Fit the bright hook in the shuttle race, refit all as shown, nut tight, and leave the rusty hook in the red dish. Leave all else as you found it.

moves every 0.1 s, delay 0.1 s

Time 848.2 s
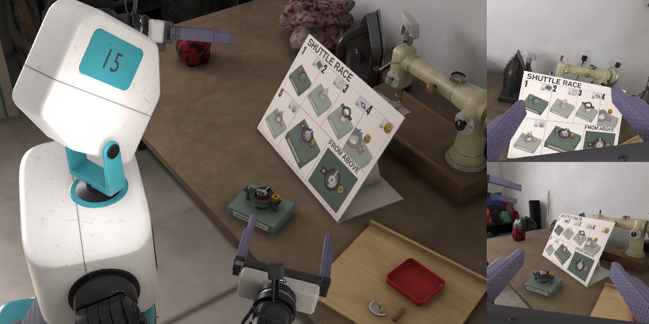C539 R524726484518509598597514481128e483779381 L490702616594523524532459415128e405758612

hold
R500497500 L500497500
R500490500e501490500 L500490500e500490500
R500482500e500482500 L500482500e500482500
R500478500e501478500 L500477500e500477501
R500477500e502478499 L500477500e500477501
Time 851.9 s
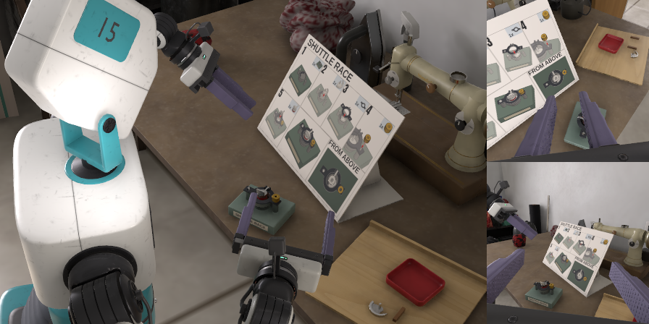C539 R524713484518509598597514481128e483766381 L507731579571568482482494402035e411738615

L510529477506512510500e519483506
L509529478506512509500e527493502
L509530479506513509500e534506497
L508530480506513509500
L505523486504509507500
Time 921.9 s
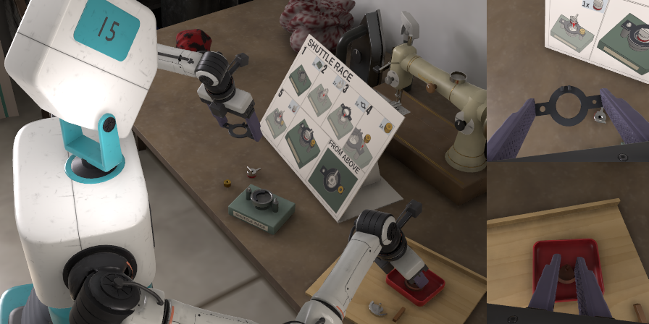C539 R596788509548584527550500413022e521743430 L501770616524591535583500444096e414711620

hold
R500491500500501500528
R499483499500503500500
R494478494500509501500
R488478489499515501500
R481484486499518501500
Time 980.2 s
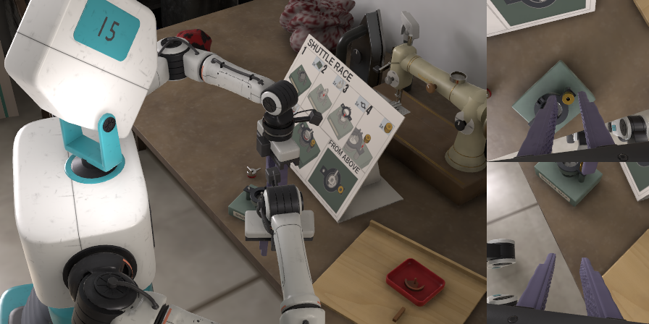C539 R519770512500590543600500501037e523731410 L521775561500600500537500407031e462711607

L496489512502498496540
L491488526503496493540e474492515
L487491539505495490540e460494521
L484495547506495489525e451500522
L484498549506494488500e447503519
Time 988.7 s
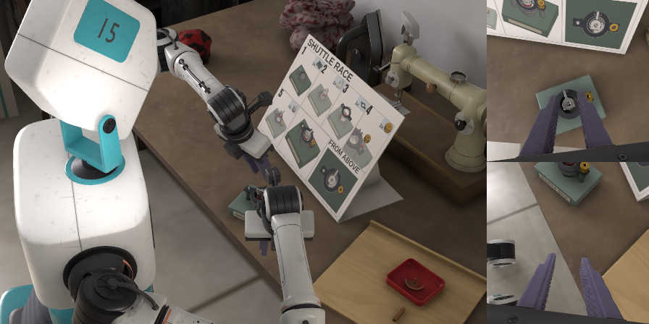C539 R519770512500590543600500501037e524731411 L514762566531591529568500426029e455708611

L506478505500514500500
L504483504500511500500
L502490502500507500500
L501496501e497496501
Le499495500
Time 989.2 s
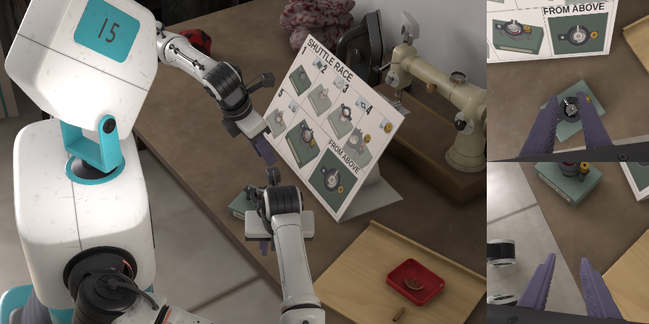C539 R519770512500590543600500501037e524731411 L516753568536591521551500414029e449704614

hold
hold
hold
hold
hold
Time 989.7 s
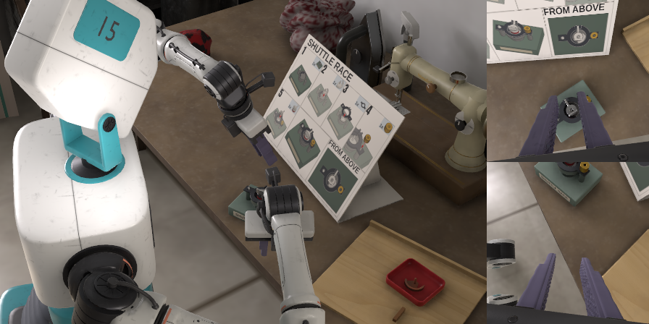C539 R519770512500590543600500501037e523730410 L516752568536591522551500414029e448703614

hold
hold
hold
hold
hold
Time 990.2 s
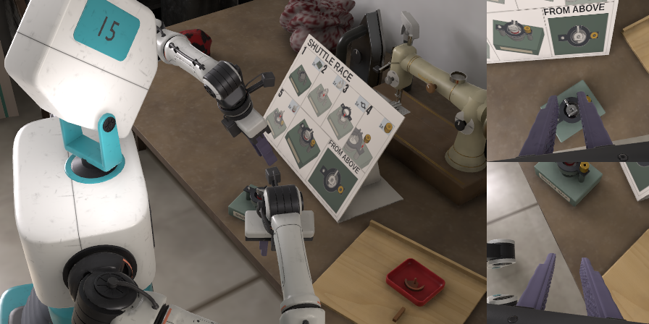C539 R519770512500590543600500501037e523730410 L516752568536591522551500414029e448703614

done
